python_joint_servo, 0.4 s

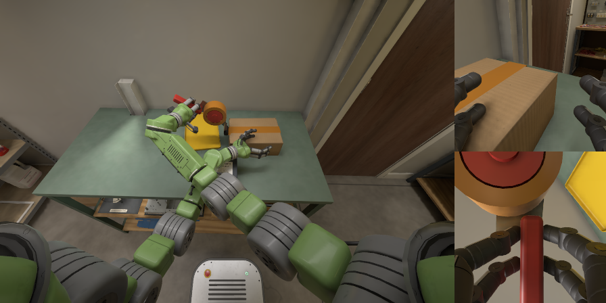R joints -45 51 6 46 -40 -84 -59, 725 150 1109, 89 -31 -33, -12 55 -83, 16, tips 19 -14 146, 18 17 146, -18 15 146, -18 -17 146. L joints -19 1 40 48 93 -47 17, 631 -159 987, 51 -85 -12, -86 -51 -4, 100, tips 18 58 146, 18 -58 147, -18 -57 146, -18 57 147. Torso joints 743. Base. Head 0 52. Camera 106 3 1583, 61 0 -79, 0 -100 0
right.servo_j([-0.789, 0.882, 0.113, 0.796, -0.699, -1.461, -1.023])
right.gripper.move(0.016)
right.move_thumb(0.019, -0.014, 0.146)
right.move_index(0.018, 0.017, 0.146)
right.move_middle(-0.018, 0.015, 0.146)
right.move_ring(-0.018, -0.017, 0.146)
left.servo_j([-0.329, 0.022, 0.702, 0.831, 1.615, -0.825, 0.293])
left.gripper.move(0.100)
left.move_thumb(0.018, 0.058, 0.146)
left.move_index(0.018, -0.058, 0.147)
left.move_middle(-0.018, -0.057, 0.146)
left.move_ring(-0.018, 0.057, 0.147)
torso.move(0.743)
base.move(0.000, 0.000, 0.000)
head.move(-0.001, 0.908)

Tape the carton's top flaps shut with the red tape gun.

right.servo_j([-0.767, 0.846, 0.115, 0.808, -0.741, -1.440, -1.081])
right.gripper.move(0.001)
right.move_thumb(0.019, 0.010, 0.134)
right.move_index(0.017, -0.016, 0.128)
right.move_middle(-0.019, -0.018, 0.128)
right.move_ring(-0.019, 0.015, 0.130)
left.servo_j([-0.327, 0.029, 0.693, 0.809, 1.618, -0.832, 0.317])
left.move_index(0.018, -0.058, 0.146)
left.move_middle(-0.018, -0.060, 0.146)
left.move_ring(-0.018, 0.058, 0.148)
head.move(-0.004, 0.907)
